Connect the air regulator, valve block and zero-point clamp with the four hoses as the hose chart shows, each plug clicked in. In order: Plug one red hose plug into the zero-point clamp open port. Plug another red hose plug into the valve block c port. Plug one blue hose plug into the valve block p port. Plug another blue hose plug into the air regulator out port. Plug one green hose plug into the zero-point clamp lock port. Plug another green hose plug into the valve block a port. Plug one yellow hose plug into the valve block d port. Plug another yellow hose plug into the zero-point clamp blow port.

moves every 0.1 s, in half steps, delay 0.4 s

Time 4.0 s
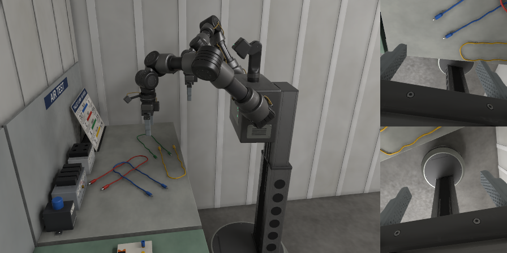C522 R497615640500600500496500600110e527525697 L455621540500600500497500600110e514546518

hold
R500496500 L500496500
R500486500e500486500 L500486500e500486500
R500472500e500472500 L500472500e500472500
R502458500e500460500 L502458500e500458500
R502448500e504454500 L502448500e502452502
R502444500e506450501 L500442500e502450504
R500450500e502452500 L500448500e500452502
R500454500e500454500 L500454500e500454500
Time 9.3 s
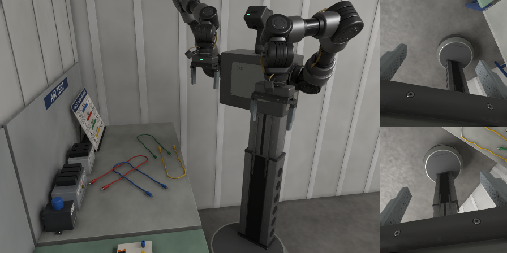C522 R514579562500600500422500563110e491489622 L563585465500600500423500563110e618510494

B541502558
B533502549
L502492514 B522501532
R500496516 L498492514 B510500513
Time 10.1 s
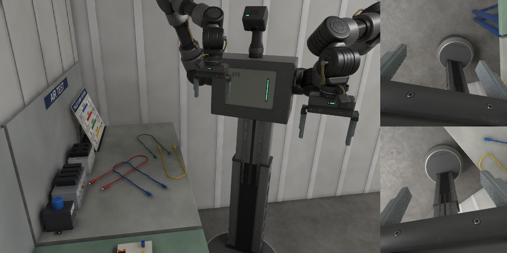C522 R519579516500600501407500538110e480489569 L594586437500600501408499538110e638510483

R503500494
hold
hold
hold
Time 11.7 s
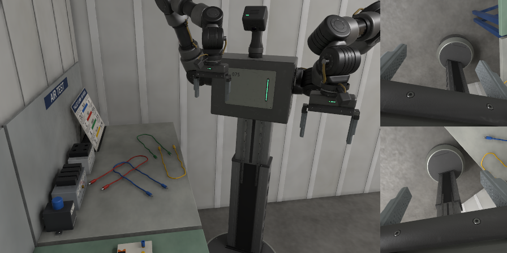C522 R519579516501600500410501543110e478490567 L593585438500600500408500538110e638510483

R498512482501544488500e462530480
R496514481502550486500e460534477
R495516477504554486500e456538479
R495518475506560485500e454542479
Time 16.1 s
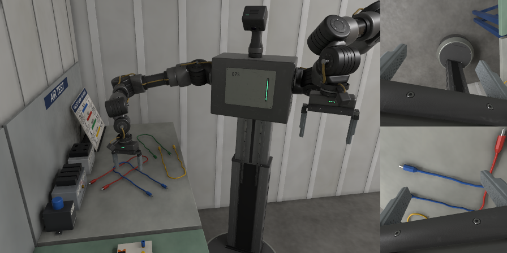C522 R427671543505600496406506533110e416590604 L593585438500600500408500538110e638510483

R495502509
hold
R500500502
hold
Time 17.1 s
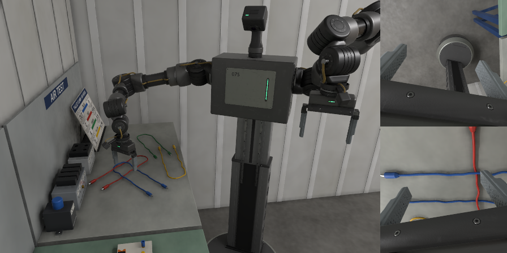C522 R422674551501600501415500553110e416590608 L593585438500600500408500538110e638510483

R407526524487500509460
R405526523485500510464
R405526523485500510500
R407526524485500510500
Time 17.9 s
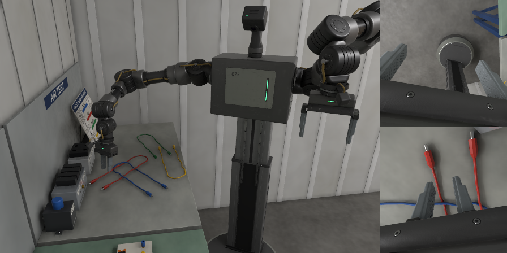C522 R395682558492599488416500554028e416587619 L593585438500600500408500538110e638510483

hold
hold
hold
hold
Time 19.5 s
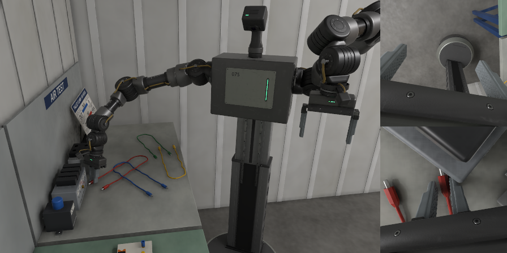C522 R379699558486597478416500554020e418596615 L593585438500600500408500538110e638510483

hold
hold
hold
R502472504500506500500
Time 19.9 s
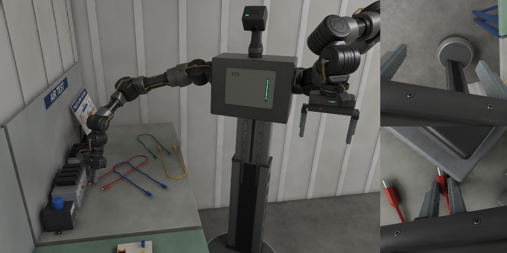C522 R379699558486597478416500554014e418596615 L593585438500600500408500538110e638510483

R505444511500514500500
R509428523500524500500
R514432534500532500500
R517444544500538500500
R518456552500538500500
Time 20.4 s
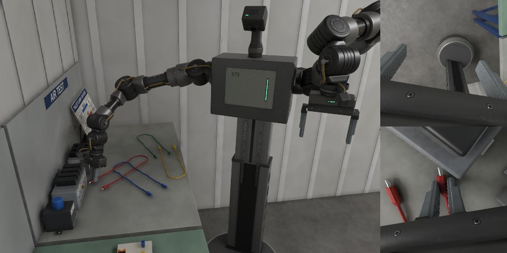C522 R379696558486597479417500556013e418595616 L593585437500600500408500538110e638510483

R518472558500538498500
R515484560500538498500
R513498560500538500500
R508508557500538500500
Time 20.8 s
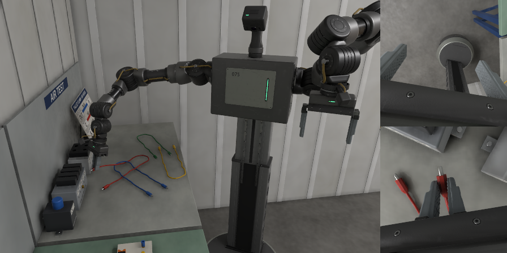C522 R382683565481597482432500573013e417585625 L593585438500600500408500538110e638510483

R500518550500538500500
R491524541500538500500
R481532528500538500500
R472534515500536500500
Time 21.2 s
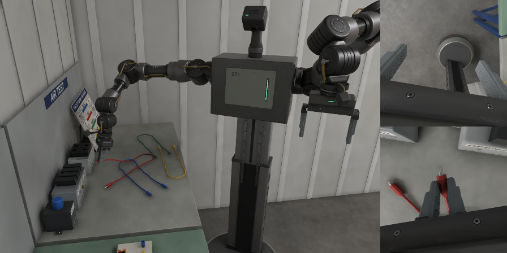C522 R385681577477597488453500588013e419578632 L593585438500600500408500538110e638510483

R479524508500522500500
hold
hold
R502498500500500500500
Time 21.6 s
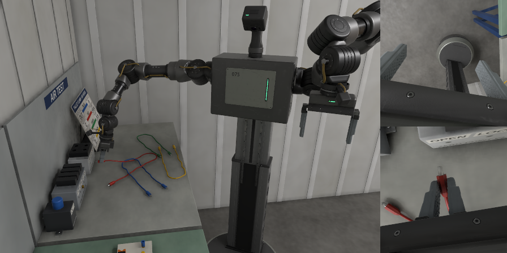C522 R382686585475597494478500598013e419578633 L593585438500600500408500538110e638510483

R502498500
R494500501
R477502507
R471504509
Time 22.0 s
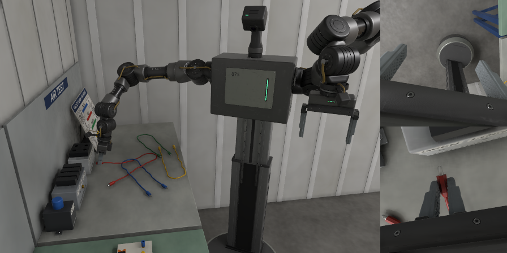C522 R380688585474597496485500599013e419581631 L593585438500600500408500538110e638510483

R473502505
R480500498
R480498496
R484498496500500502500
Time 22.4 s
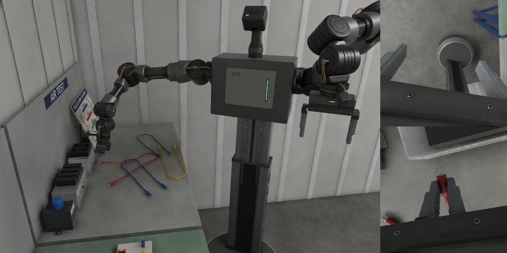C522 R378689586475597496485500599013e418581631 L593585438500600500408500538110e638510483

hold
hold
hold
R492498497500500504500
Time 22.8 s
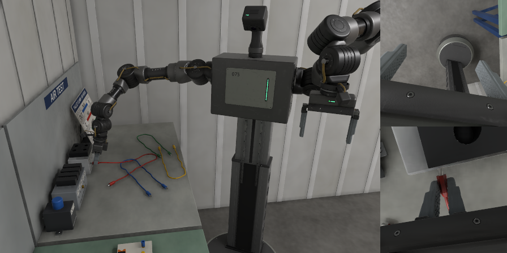C522 R375689586476597496484500599013e418583629 L594585438500600500408500538110e638510483

R498498498
R498494498
R496492498
R498496502
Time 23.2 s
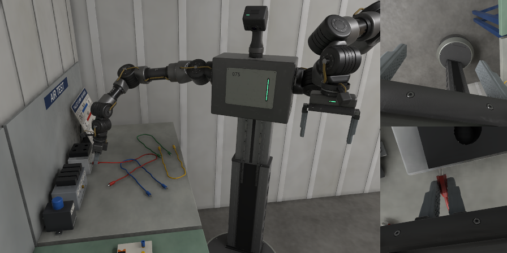C522 R375689586476597496484500599013e418583629 L594585438500600500408500538110e638510483

R498500502
R498502504
R500504502
R500506498
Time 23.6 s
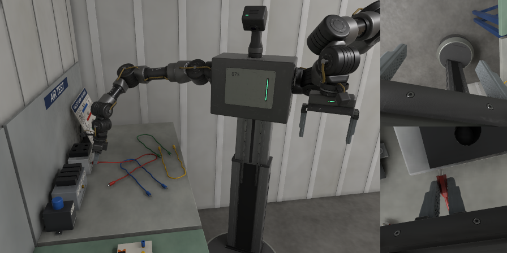C522 R374688586475597496484500599013e418582630 L593585438500600500408500538110e638510483

R500506496
R501506494
R501504492
R501500492
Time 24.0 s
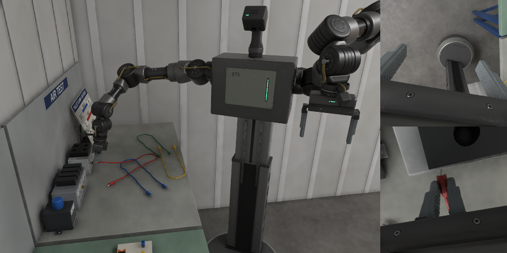C522 R374688586474596496484500599013e418582630 L594585438500600500408500538110e638510483

R501498492
R498496496
R498496500
R492498499
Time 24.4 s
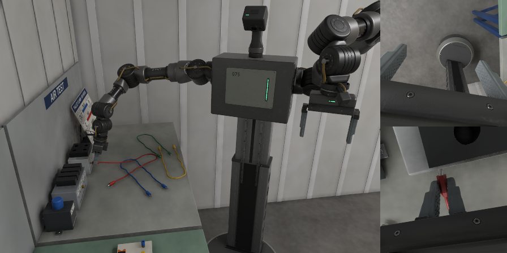C522 R374688586474596497485499599013e418583629 L594585438500600500408500538110e638510483

R486502496
hold
hold
hold
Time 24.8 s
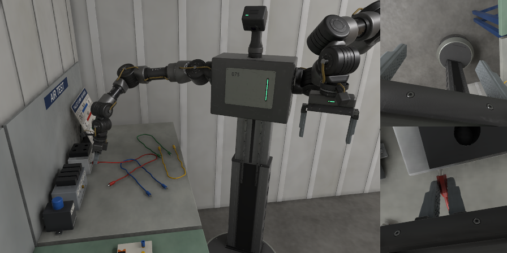C522 R374688586475597497485499599013e418582629 L593585438500600500408500538110e638510483

R482500496498500502500
R476500495
R472500495498500504500
R468500494
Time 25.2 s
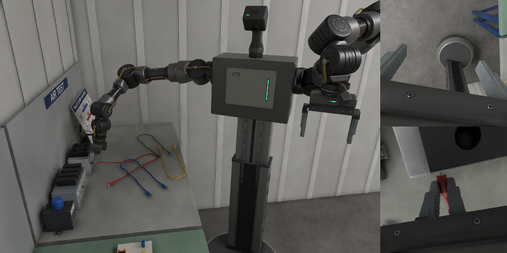C522 R373688586475597497484499599013e418583629 L594585438500600500408500538110e638510483

hold
R478500496499500506500
R492500497
R504500500500502504500
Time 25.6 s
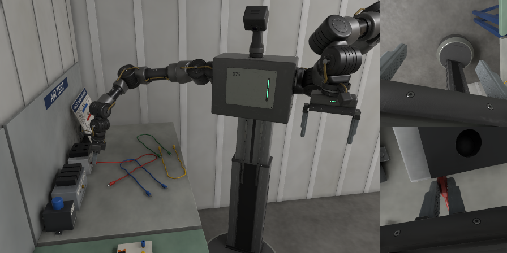C522 R372688586476597496484500599013e418584628 L594585438500600500408500538110e638510483

R504500500500502500500
hold
hold
hold
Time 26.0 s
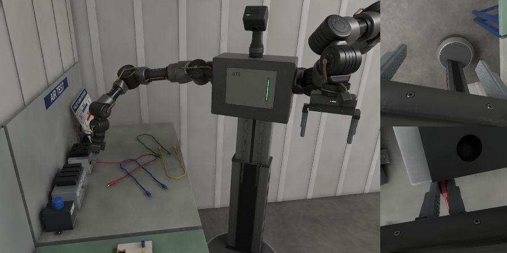C522 R371688586474596496484500599013e418584628 L594585438500600500408500538110e638510483

hold
R502498498500500500515
hold
hold
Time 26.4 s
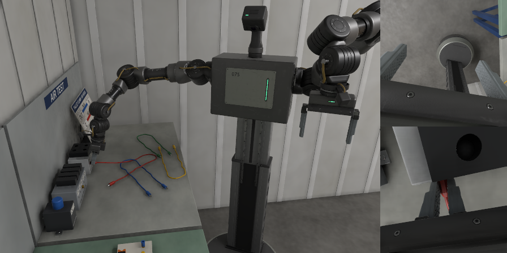C522 R371688586474597496485500599013e418583629 L593585438500600500408500538110e638510483

R502500500
R508484499
R517456496500498500500
R530436487498490500500
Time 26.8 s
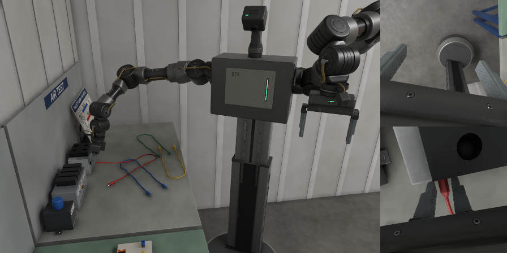C522 R372688586474597496485500599028e418583629 L593585438500600500408500538110e638510483

R545436477498476502500
R558448464499466506500
R564462453499462506500
R569480445497462506500
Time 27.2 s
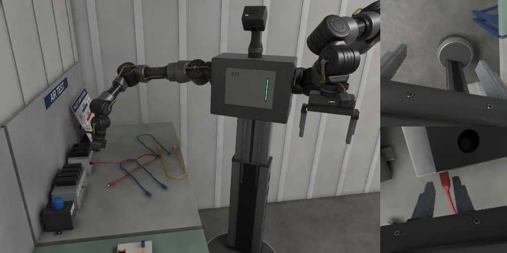C522 R374683585474596496484500599028e418581630 L593585438500600500408500538110e638510483

R569494441497462506500
R567508441497462506500
R565518441495460506500
R561528444496460504500
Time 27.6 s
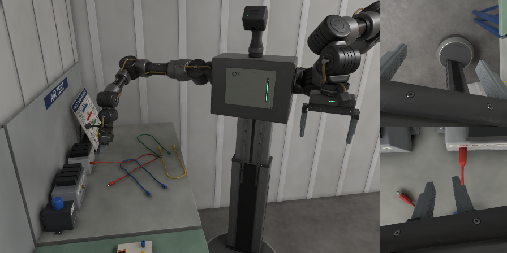C522 R385673578472595489462500592028e419573635 L594585438500600500408500538110e638510483

R552538450496462504500
R539546456496462504500
R524554468495462506500
R514546481496468504500
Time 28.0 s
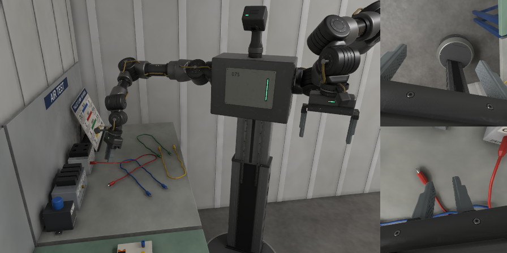C522 R399675566473594479438500579028e419575634 L593585438500600500408500538110e638510483

R505524493
hold
hold
hold
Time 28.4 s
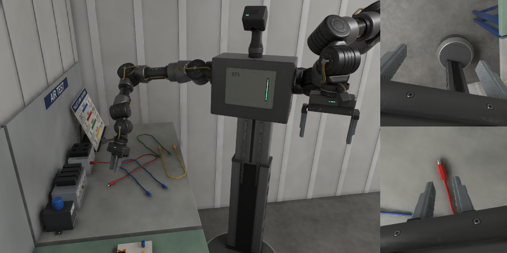C522 R406685558477592470420499560028e418582630 L593585438500600500408500538110e638510483

R493524491
R486550482498500500500
R486558480
R488546483
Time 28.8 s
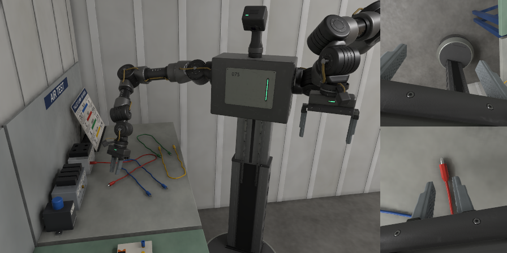C522 R406686558478592468418500557028e418583630 L593585438500600500408500538110e638510483

R493532489
R497522492
hold
hold
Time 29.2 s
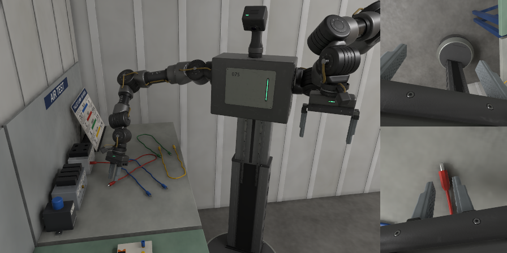C522 R404695555478592467418501557028e419589627 L593585438500600500408500538110e638510483

hold
R498500500500500500472
hold
R500500500
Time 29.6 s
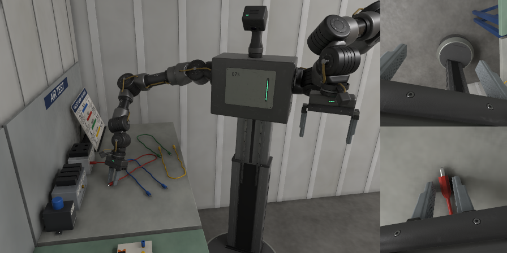C522 R403699553478592467418501557028e419594624 L593585438500600500408500538110e638510483

hold
hold
hold
R500474500500506500500
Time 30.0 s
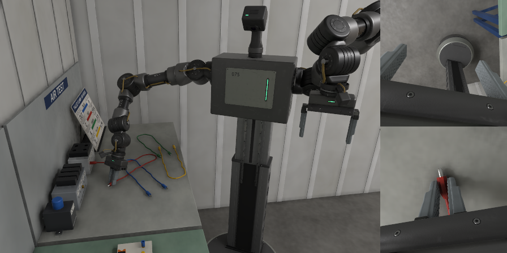C522 R403699553478592467418501557013e419594624 L593585438500600500408500538110e638510483

R500446500500512500500
R497430494500522500500
R495432489500532500500
R492444483502536500500
R486456478502538500500
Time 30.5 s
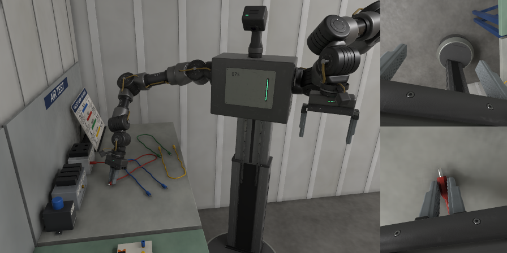C522 R403696553477592468419500559013e419593625 L593585438500600500408500538110e638510483

R481472474500538500500
R477484471500538500500
R473498471500536500500
R469506472500536500500
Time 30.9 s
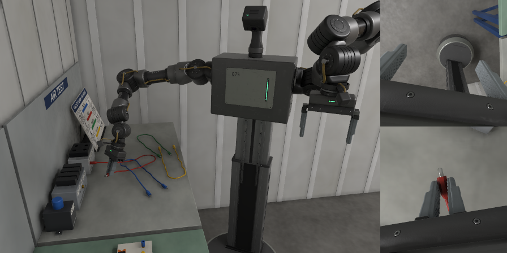C522 R402683551471592473433500574013e418588625 L594585438500600500408500538110e638510483

R465516474502538500500
R463524476502538500500
R460532479502536502500
R459534485500532502500
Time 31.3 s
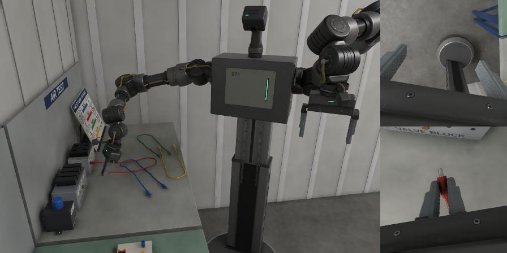C522 R397681545465592481454501589013e417593617 L593585438500600500408500538110e638510483

R473522491500522502500
hold
R500500502
hold
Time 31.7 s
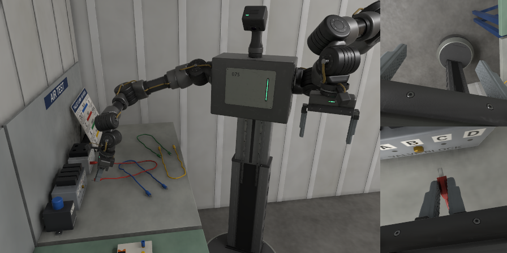C522 R389686541462592492478500598013e418600606 L593585438500600500408500538110e638510483

hold
hold
hold
hold
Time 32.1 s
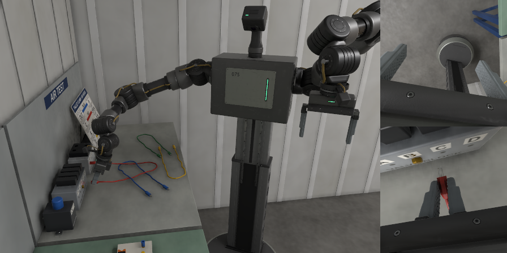C522 R387688540461592494485500599013e419603602 L593585438500600500408500538110e638510483

hold
hold
hold
hold
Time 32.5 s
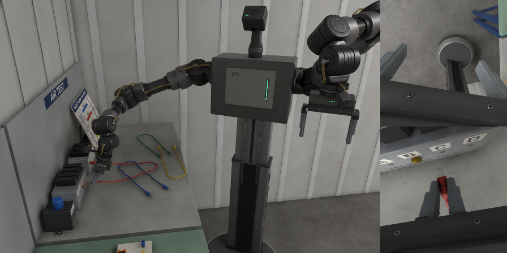C522 R387688540461592494484500599013e419603602 L593585438500600500408500538110e638510483

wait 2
R487498505
R475496509498500500500
R471496509
R477500503
R480500498
R480500496
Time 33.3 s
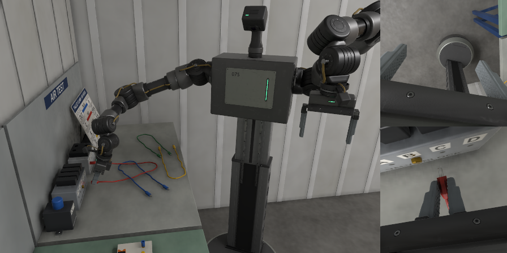C522 R386688541461592494484499599013e419603602 L593585438500600500408500538110e638510483

R486498498e499496494
Re498494500
hold
hold
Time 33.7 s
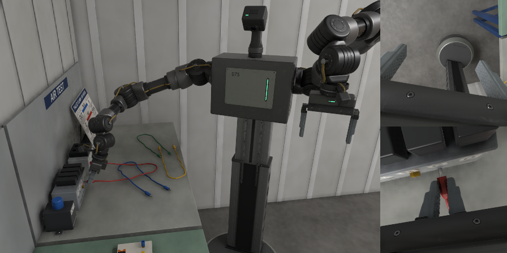C522 R381688541461592493484500599013e419602603 L593585438500600500408500538110e638510483

R484498496500500504500
R476500495
R474500495
R472500495497500506500
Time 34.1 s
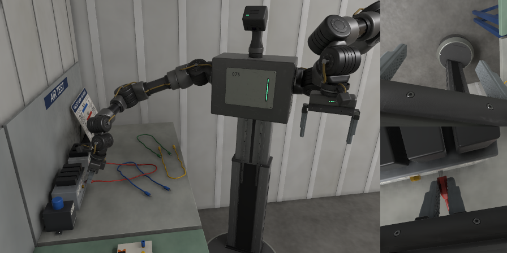C522 R380688541462592494484500599013e419602602 L594585438500600500408500538110e638510483

R472500495
R480500496
R494500499
R506500501500502502500
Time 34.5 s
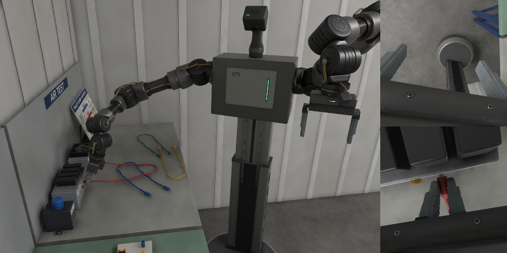C522 R379688541462592494484500599013e419602601 L594585438500600500408500538110e638510483

R508500501
R506498501
hold
hold
